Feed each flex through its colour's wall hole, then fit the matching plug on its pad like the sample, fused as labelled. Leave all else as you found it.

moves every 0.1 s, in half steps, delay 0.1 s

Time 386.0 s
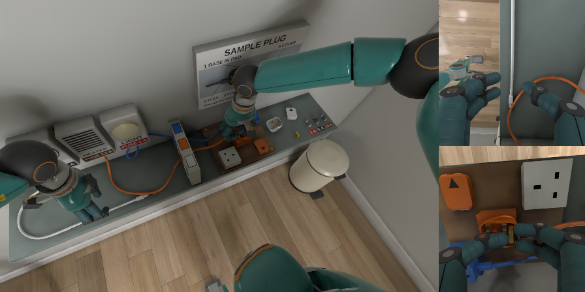C561 R518649340499600499409498459004t500488629i512509630m488510630e579554315 L430637283499600500458500591029t500524646i512477647m488477647e411546218

Rt500504500i500496500m500495500
Rt500500499i500499500m500500499
Rt500501498i500498498m500499498
hold
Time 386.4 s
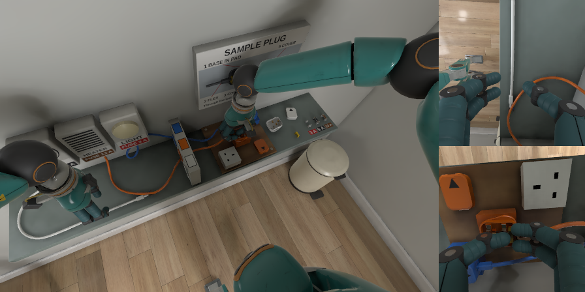C561 R518648340499600499409498459001t500489630i512507631m488508631e579554315 L430637283499600500458500591029t500524646i512477647m488477647e411546218

Rt500503499i500497499m500498500
Rm500498500
hold
Ri500497498
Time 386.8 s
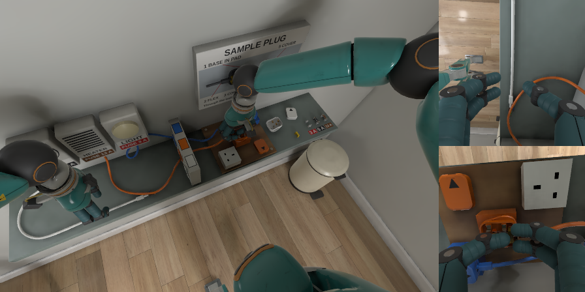C561 R518649340499600499409498459001t500489629i512507631m488508630e579554315 L430637283499600500458500591029t500524646i512477647m488477647e411546218

hold
R500498500
R500496500
R500496500
R500496500
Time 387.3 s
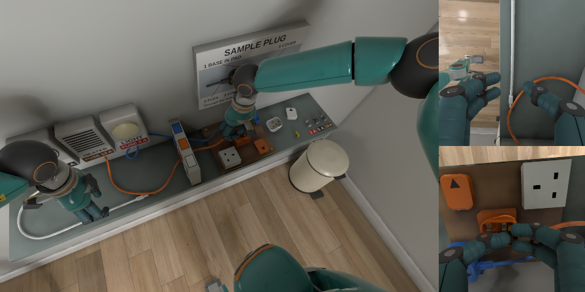C561 R518648340499600499409498459000t500489629i512507631m488507630e579554315 L430637283499600500458500591029t500524646i512477647m488477647e411546218

hold
hold
hold
R499500502501502498500
R497500500501504496500
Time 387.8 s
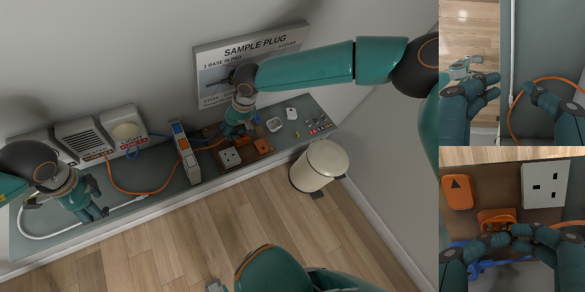C561 R518648340499600499409498459000t500489629i512507631m488507630e579554315 L430637283499600500458500591029t500524646i512477647m488477647e411546218

R497498500501504496500
R498498499501502496500
hold
R500500500
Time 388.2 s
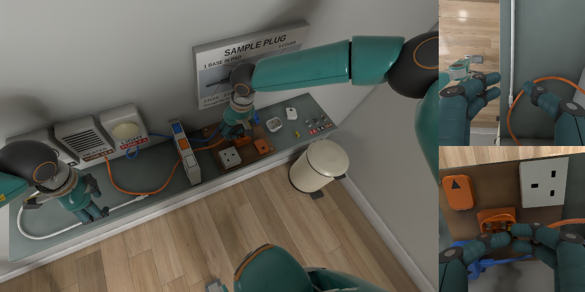C561 R517647340502600500408502462000t500489629i512507631m488507630e577554314 L430637283499600500458500591029t500524646i512477647m488477647e411546218

hold
R500502500
R500504500
hold
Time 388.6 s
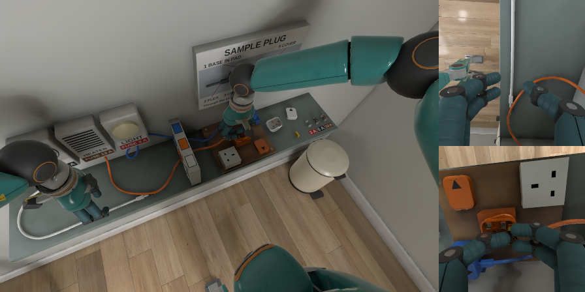C561 R517648340502600500408502462000t500489629i512507631m488507630e577554314 L430637283499600500458500591029t500524646i512477647m488477647e411546218

R500502500
R498502499
hold
hold
hold
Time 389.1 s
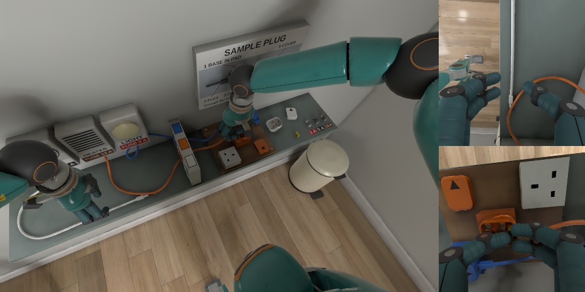C561 R517648340502600500408502462000t500489629i512507631m488507630e577554315 L430637283499600500458500591029t500524646i512477647m488477647e411546218

R502498501
R502494501
R500492500
R498492499
R500488500
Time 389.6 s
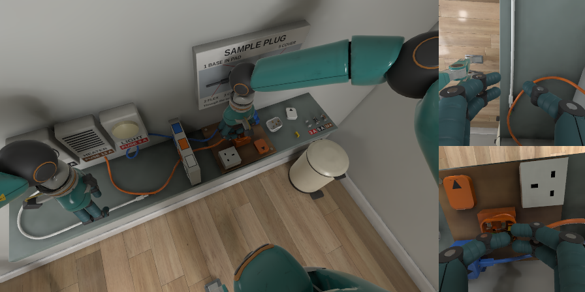C561 R517647340502600500408502462000t500489629i512507631m488507630e577554314 L430637283499600500458500591029t500524646i512477647m488477647e411546218

R500486500
R500490500
hold
hold
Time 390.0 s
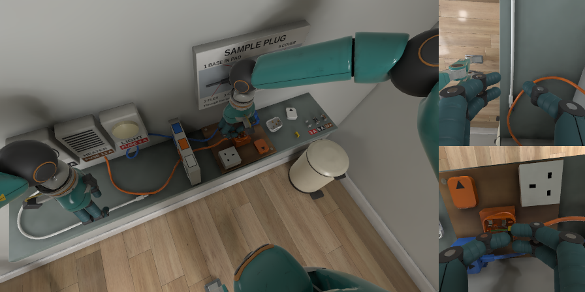C561 R517645340502600500408502462000t500489629i512507631m488507630e578552314 L430637283499600500458500591029t500524646i512477647m488477647e411546218

hold
R521486499
R545474497501500498500e539468495
R566488501501498498500e551472497
R574510503e560488501
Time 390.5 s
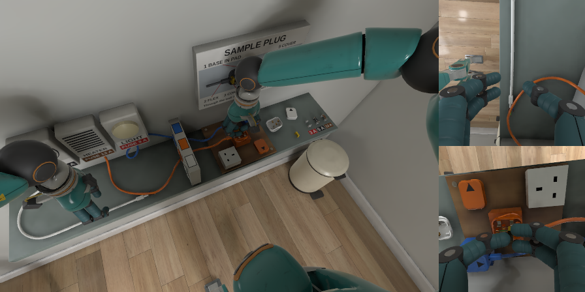C561 R522642340502600501408502462000t500489629i512507631m488507630e582549314 L430637283499600500458500591029t500524646i512477647m488477647e411546218

R580528505497496500500e565502505
R582528509499496502500e566502501
R583526507500496500500
R582526506500496500500
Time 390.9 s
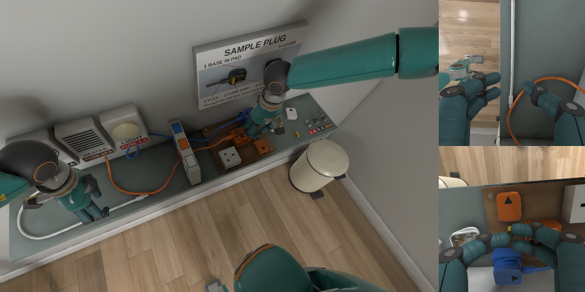C561 R539646341502600500409502459000t500489629i512507631m488507630e595548314 L430637283499600500458500591029t500524646i512477647m488477647e411546218

R579528506500496500500
R573526507
R558520505500498500500e542502492
R542514502500498500500e528500494
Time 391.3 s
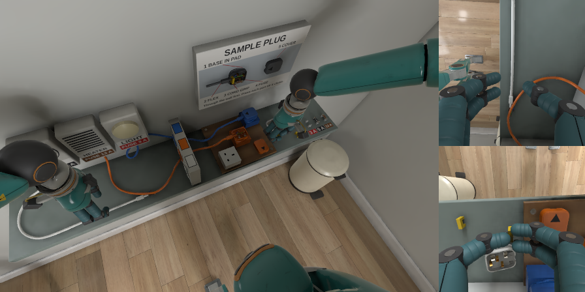C561 R556651343501600500410502457000t500489629i512507631m488507630e609550313 L430637283499600500458500591029t500524646i512477647m488477647e411546218

R523508500500498500500e515500497
R507502501
hold
hold
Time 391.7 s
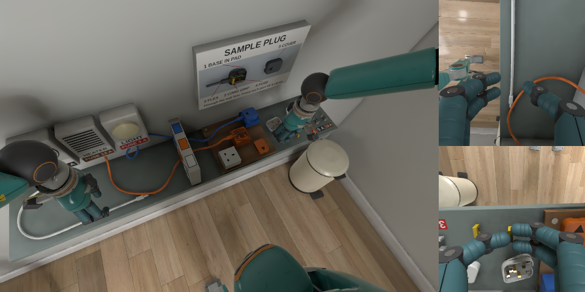C561 R561653343501600501410501456000t500489629i512507631m488507630e612550312 L430637283499600500458500591029t500524646i512477647m488477647e411546218

R500500500
R500502500
R502514501
R500524503502498501500
R500522503
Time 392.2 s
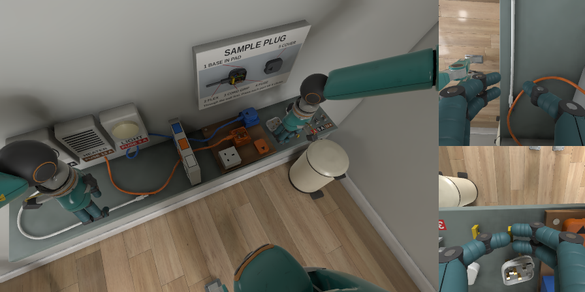C561 R562655343501600500410501456000t500489629i512507631m488507630e612551313 L430637283499600500458500591029t500524646i512477647m488477647e411546218

R499512502
R500506500
Rm500499500
Rt500501499i500499499m500499500
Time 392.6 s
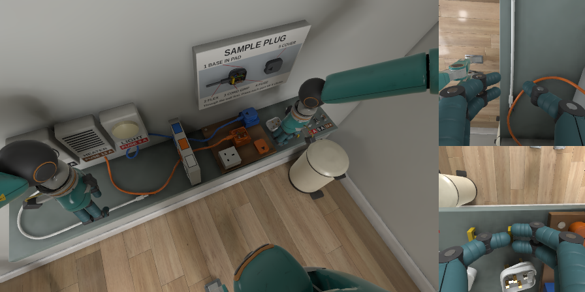C561 R561658344501600501411501455000t500489629i512507631m488507630e612553313 L430637283499600500458500591029t500524646i512477647m488477647e411546218

Rt500499500i500501500m500501500
Rt500497500i500502500m500503500
Rt500496500i500504500m500504500
Rt500494500i500508500m500508500
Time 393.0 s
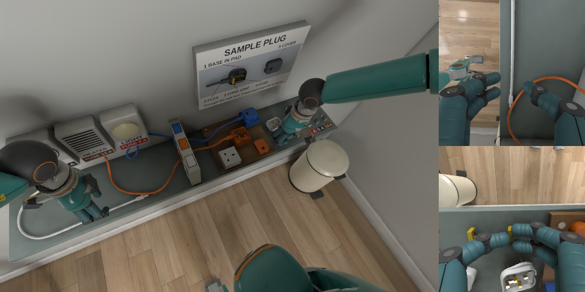C561 R561658344501600501411501455003t500488629i512508631m488508631e612553313 L430637283499600500458500591029t500524646i512477647m488477647e411546218

Rt500496500
hold
hold
hold
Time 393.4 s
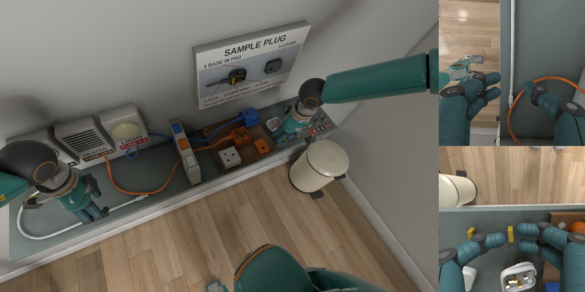C561 R561658344501600501411501455015t500483629i512515631m488516631e612553313 L430637283499600500458500591029t500524646i512477647m488477647e411546218

hold
R500492500
R500482500
R500476500
R503478502i500501500
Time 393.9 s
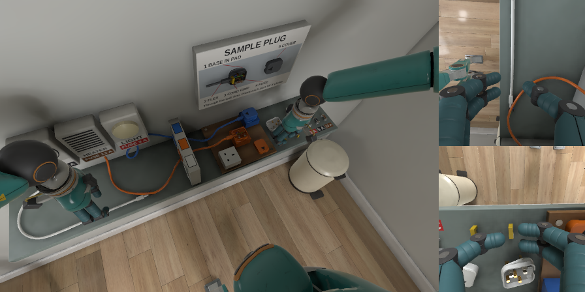C561 R562655344501600501411501455015t500483629i512515631m488516631e612552313 L430637283499600500458500591029t500524646i512477647m488477647e411546218

R526484513499502502500
R548492523497504500500e531498489
R557496527497504500500e533500488
R548496523499502502500e530502491
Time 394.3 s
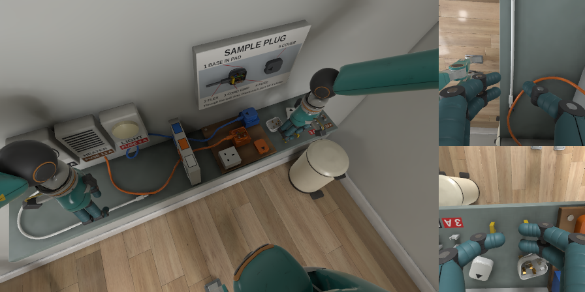C561 R568652347500600500410500457016t500483629i512516631m488516631e617551311 L430637283499600500458500591029t500524646i512477647m488477647e411546218

R529498512499502502500
R510502503
hold
hold
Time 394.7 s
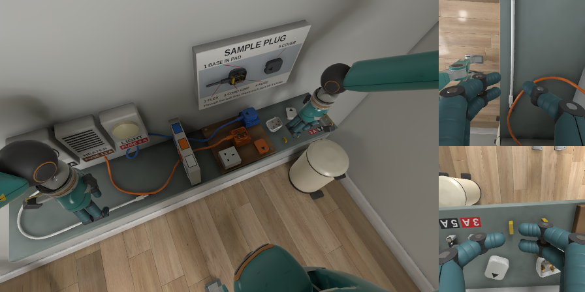C561 R573652349499600499409499458016t500483629i512516631m488516631e621551310 L430637283499600500458500591029t500524646i512477647m488477647e410547218

R499518502
R499532504
R500532503
R499522502
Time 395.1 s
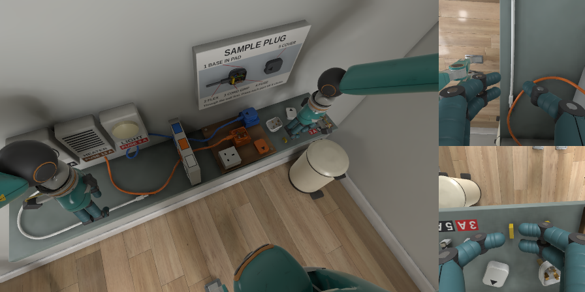C561 R573656350500600499409499458016t500483629i512516631m488516631e620553311 L430637283499600500458500591029t500524646i512477647m488477647e410547218

hold
hold
R500500500
Rt500505500i500495500m500495500
hold
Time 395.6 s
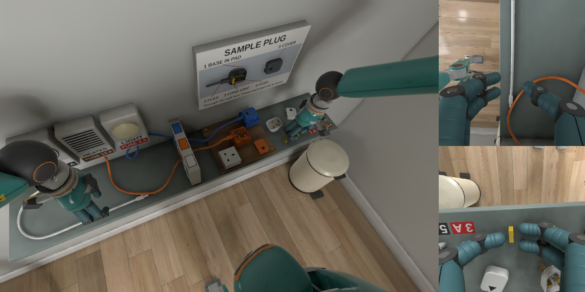C561 R573658350499600499409499458016t500483629i512516631m488516631e619555312 L430637283499600500458500591029t500524646i512477647m488477647e410546218

Rt500505500i500495500m500495500
Rt500504500i500495500m500495500
Rt500503500i500495500m500495500
Rt500503500i500495500m500495500
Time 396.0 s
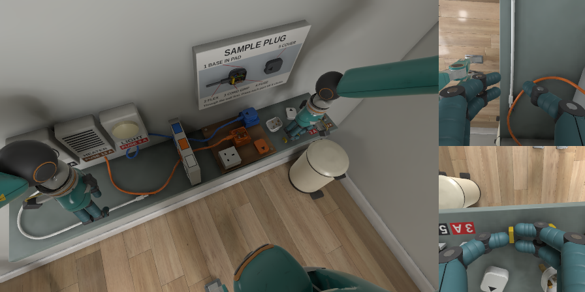C561 R573658350499600499409499458004t500489630i512510631m488510631e619555312 L430637283499600500458500591029t500524646i512477647m488477647e410547218

Rt500499500i500497500m500498500
Rt500501499i500499499m500499499
Rt500502498i500499498
Rt500504498i500498498m500498499
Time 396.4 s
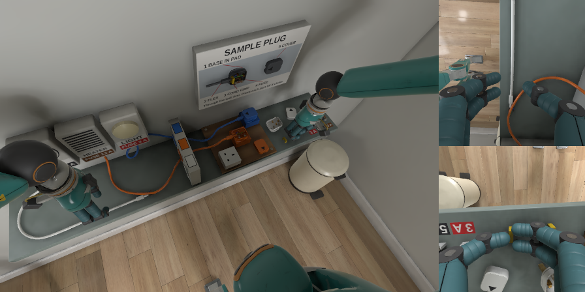C561 R573658350499600499409499458002t500489630i512508631m488507631e620555312 L430637283499600500458500591029t500524646i512477647m488477647e410547218

hold
hold
hold
R500500500m500498499
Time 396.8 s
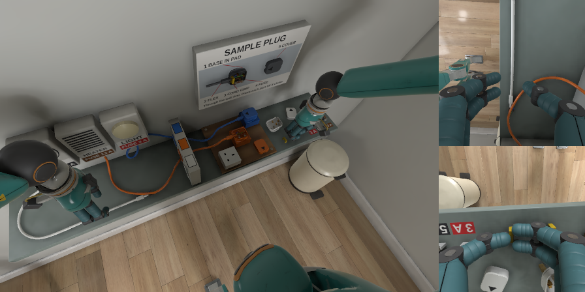C561 R573658350499600499409499458001t500490629i512508631m488508631e620555312 L430637283499600500458500591029t500524646i512477647m488477647e410547218

R500496500
R500492500
R500482500
R500468500t500502499
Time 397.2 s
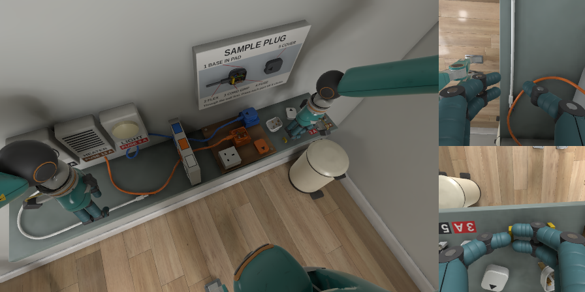C561 R573657350499600499409499458000t500490629i512508631m488508631e620555311 L430637283499600500458500591029t500524646i512477647m488477647e410547218

R500466500
Re498486496
Ri500498500
R499500502501500498500
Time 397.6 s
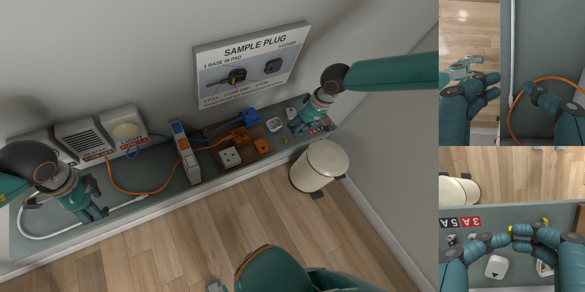C561 R573652350499600500409499458000t500490629i512508631m488508631e621551310 L430637283499600500458500591029t500524646i512477647m488477647e411546218

hold
hold
R462492493
R423484488499500502500
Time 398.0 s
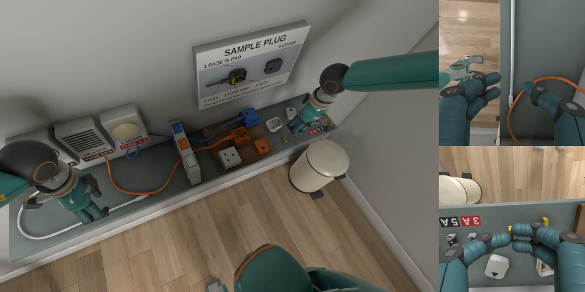C561 R573652350500600500409500458000t500490629i512507631m488508631e620551310 L430637283499600500458500591029t500524646i512477647m488477647e411546218

R398478484
R394478483e428490514
R392478481500500503500e423488511
R392478481e423494508
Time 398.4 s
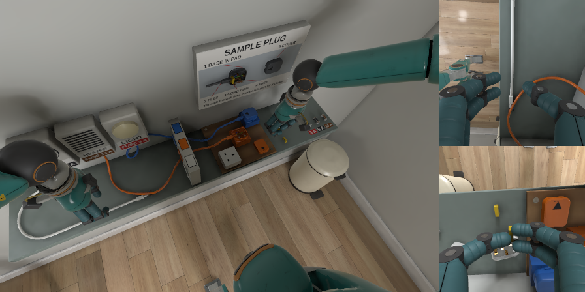C561 R548647346499600500409499458000t500490629i512507631m488508631e604549314 L430637283499600500458500591029t500524646i512477647m488477647e411546218

R392480481e423500508
R394480483499502502500e421502504
R403482484e426504500
R413482488500500503500e437504496
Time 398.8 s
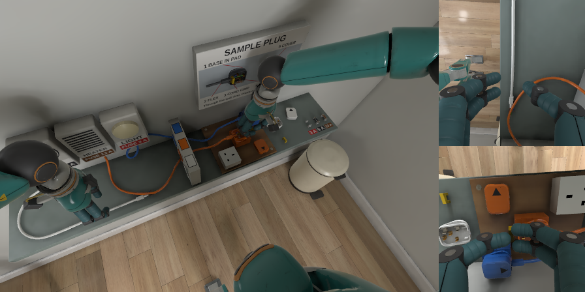C561 R528643342498600499409498459000t500490629i512507631m488508631e591549315 L430637283499600500458500591029t500524646i512477647m488477647e411547218

R442508490e452514500
R469524494
R490520500
hold
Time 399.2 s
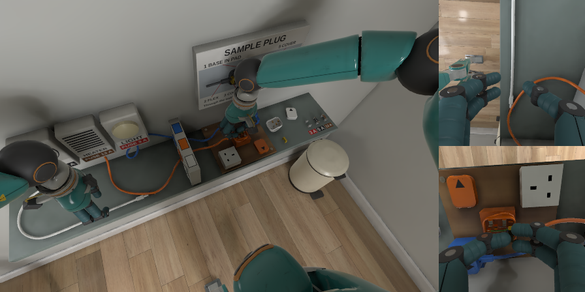C561 R517645340498600499409497458000t500490629i512507631m488508631e580552315 L430637283499600500458500591029t500524646i512477647m488477647e411546218

hold
hold
R500506500499502502500
R503510500499502504500
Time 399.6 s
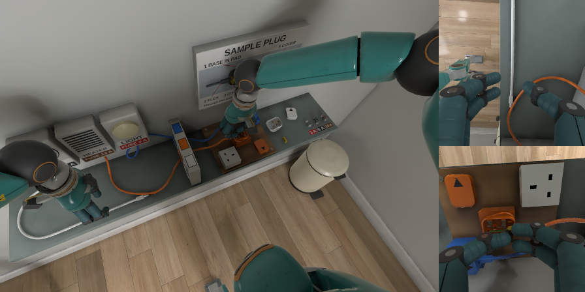C561 R517645340497600499409497458000t500490629i512507631m488508631e580552315 L430637283499600500458500591029t500524646i512477647m488477647e411546218

R503512500
R500508500
R500506500
R500504500
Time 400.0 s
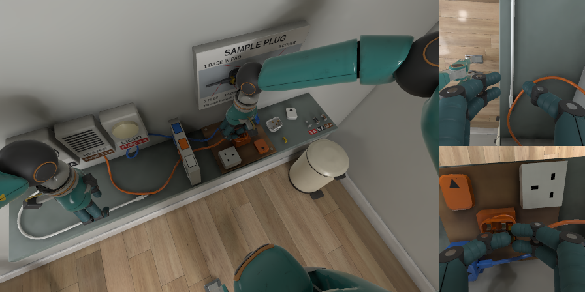C561 R518647340495600499409495459000t500490629i512507631m488508631e581553315 L430637283499600500458500591029t500524646i512477647m488477647e411546218

hold
R500504500
Ri500498498
hold
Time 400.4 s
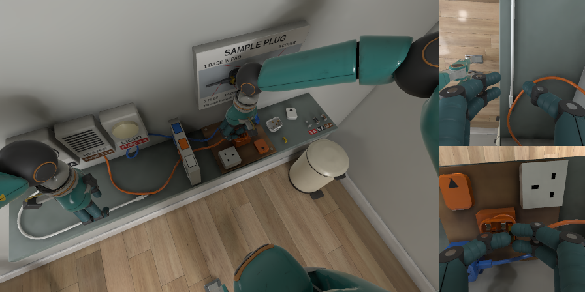C561 R518648340495600499409495459000t500490629i512507631m488508631e581554315 L430637283499600500458500591029t500524646i512477647m488477647e411546218

Ri500497498m500497498
hold
Ri500498499m500498499
Rt500501500i500499500m500499500
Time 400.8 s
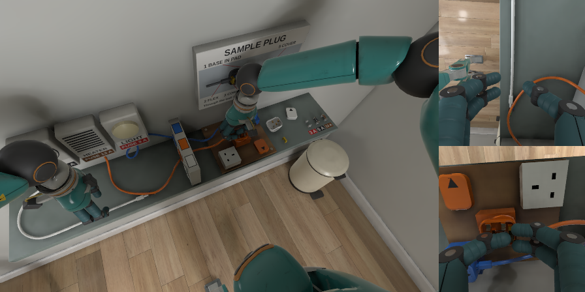C561 R518648340495600499409495459000t500490629i512507631m488507631e581554315 L430637283499600500458500591029t500524646i512477647m488477647e411546218

Rt500499500i500501500m500501500
Rt500498500i500503500m500503500
Rt500496500i500504500m500504500
Rt500494500i500508500m500508500
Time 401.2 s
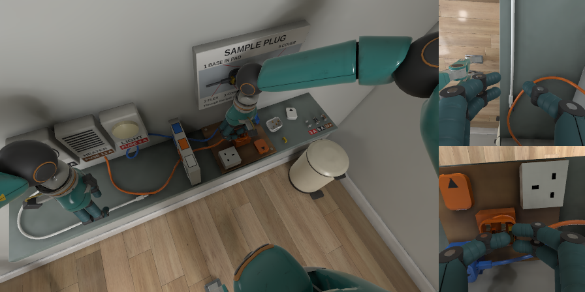C561 R518648340495600499409495459003t500489629i512509631m488509631e581554315 L430637283499600500458500591029t500524646i512477647m488477647e411546218

Ri500506500m500506500
hold
hold
hold
hold
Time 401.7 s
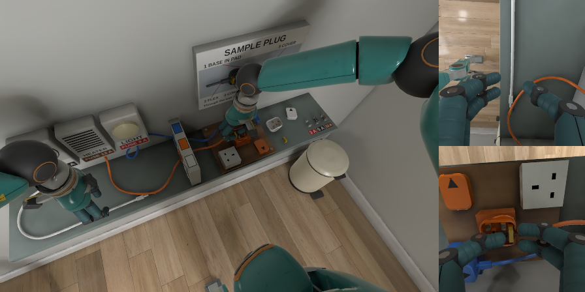C561 R518648340495600499409495459015t500483629i512515631m488515631e581554315 L430637283499600500458500591029t500524646i512477647m488477647e411546218

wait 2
R500494500
R500488500
R500486500
R500488500
R500492500
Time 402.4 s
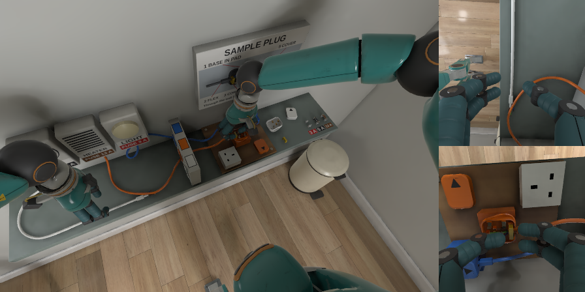C561 R518646340495600499409495459015t500483629i512515631m488515631e581553315 L430637283499600500458500591029t500524646i512477647m488477647e411546218

hold
hold
R514478476
R532454449e540444485
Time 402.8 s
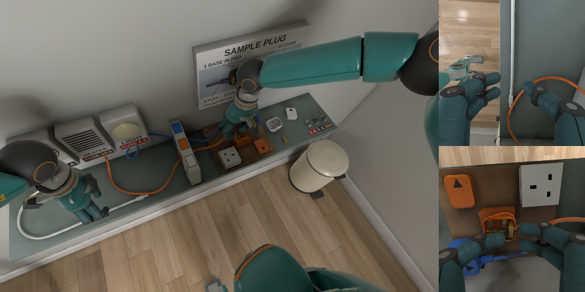C561 R518645340495600499409495459015t500483629i512515631m488515631e582552315 L430637283499600500458500591029t500524646i512477647m488477647e411546218

R543442432e552432480
R546446429e553440478
R529470454e534466486
hold
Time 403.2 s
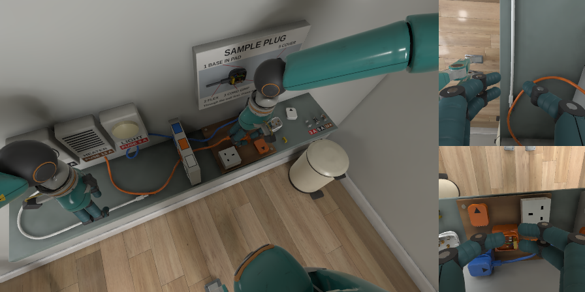C561 R527633326495600499409495459015t500483629i512515631m488515631e593538310 L430637282499600500458500591029t500524646i512477647m488477647e411546218

R500502500
hold
hold
Rt500493507i500507506m500507506
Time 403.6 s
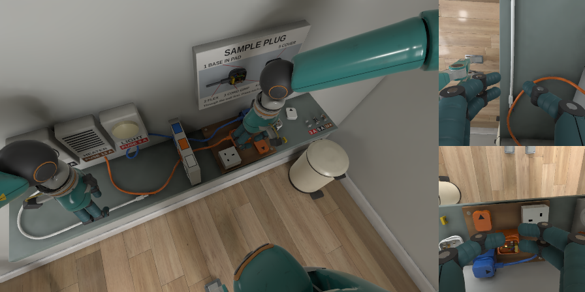C561 R527633325496600499409495459015t500483629i512515631m488515631e593538310 L430637283499600500458500591029t500524646i512477647m488477647e411546218

Rt500476516i500525516m500525516
Rt500459518i500540517m500540517
Rt500454510i500547510m500547510
Rt500463501
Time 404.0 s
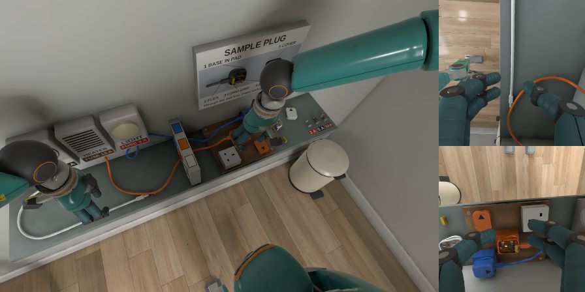C561 R527633325496600499409495459056t500463645i512536646m488536645e593538310 L430637283499600500458500591029t500524646i512477647m488477647e411546218

Rt500478497i500522498m500522498
Ri500510498
hold
Lt500501500
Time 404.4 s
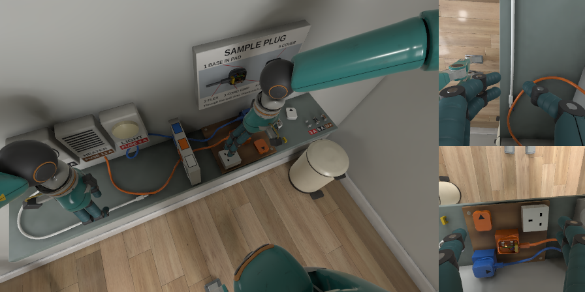C561 R527633325496600499409495459126t500426646i512572647m488572647e593538310 L430637283499600500458500591029t500524646i512477647m488477647e411546218

Lt500508502i500493502m500493502
Lt500524505i500476504m500476504
Lt500536503i500464502m500464502
Lt500540499i500457498m500457498
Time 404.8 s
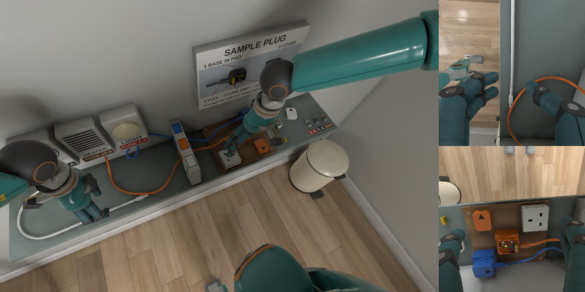C561 R527633325496600499409495459126t500425645i512573647m488574647e593538310 L430637283499600500458500591044t500532648i512470649m488470649e411546218

Li500468496m500468496
Lt500518495
Lt500509497
hold
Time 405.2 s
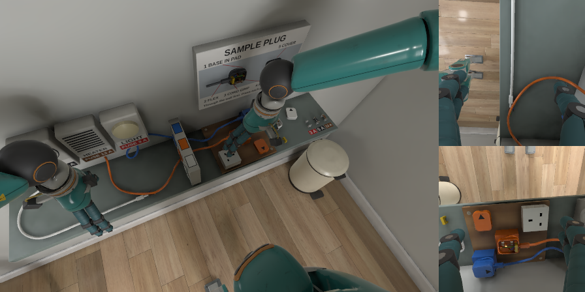C561 R527633325496600499409495459126t500425645i512573647m488574647e593538310 L430637283499600500458500591126t500572646i512427647m488427647e411546218

hold
Rt500505500i500497500m500496500 L500526500t500495500i500504500m500504500
Rt500513500i500489500m500488500 L500552500500498500500t500487500i500512500m500512500
L500560500498496499500
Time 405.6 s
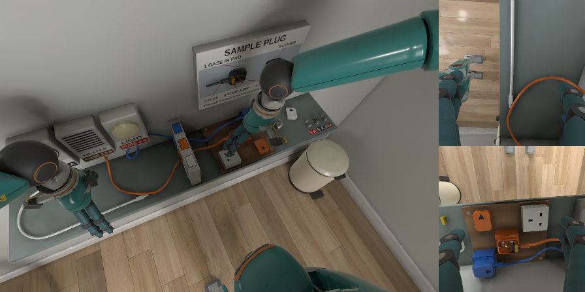C561 R527633325495600499409495459126t500426645i512573647m488573647e593538310 L430639283499600500458500591126t500574645i512427647m488427647e411547219

Rt500510500i500490499m500490499 L500550500500496500500t500490499i500510499m500510499
Rt500507500i500490499m500490499 L500528500t500493499i500510499m500510499
Rt500506500i500490500m500489500 Lt500494500i500511500m500511500
Rt500505500i500489500m500488500 L500500500t500495500i500512500m500512500
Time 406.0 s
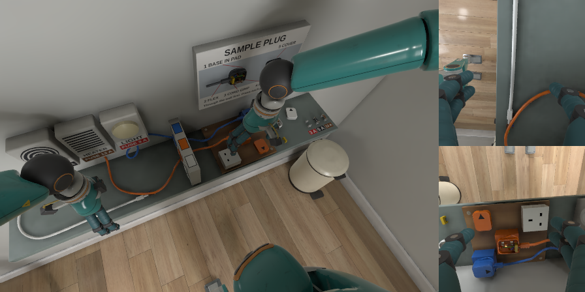C561 R527633325496600499409495459102t500440646i512559647m488559647e593538310 L430649283499600499456500590102t500560645i512441647m488441647e410552222

Rt500506500i500488500m500488500 Lt500494500i500512498m500512498
Rt500507500i500489500m500488500 Lt500493500i500512495m500512495
Rt500508500i500489500m500488500 Lt500492500i500513489m500512489
Rt500508500i500488500m500488500 Lt500491500i500513486m500513486
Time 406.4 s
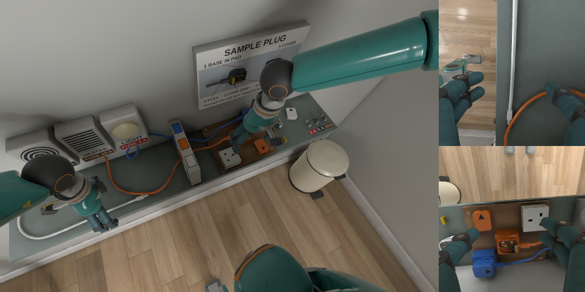C561 R527633325496600499409495459081t500447646i512546647m488545647e593538310 L430649283499600500456500590080t500553645i512456645m488456645e410552222

Rt500508500i500488500m500488500 Lt500491496i500511489m500511489
Rt500509500i500488500m500488500 Lt500491493i500510494m500511494
Rt500509500i500488500m500488500 Lt500491489i500510498m500510498
Rt500511500i500488500m500489500 Lt500488487i500513499m500512499
